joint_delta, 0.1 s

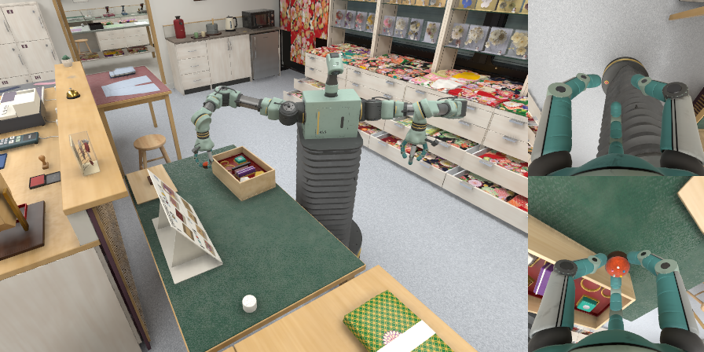R joints 62 114 -67 103 -112 101 -80, 210 -643 142, 2 -3 -100, -78 -63 0, 33, tips 0 -23 147, 24 13 147, -20 11 147. L joints 108 72 -86 132 -117 127 -11, 330 330 200, 0 1 -100, 89 -46 0, 50, tips 0 33 146, 28 -17 147, -29 -16 146. Torso joints 303. Base. Camera 1620 -316 972, -84 -2 -55, 0 100 -4

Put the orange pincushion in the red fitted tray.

R544591462608514490542485t500504499i492497498m508496497 L499500500500500499501501t500501500i500500500m499500500 T501 B500500500
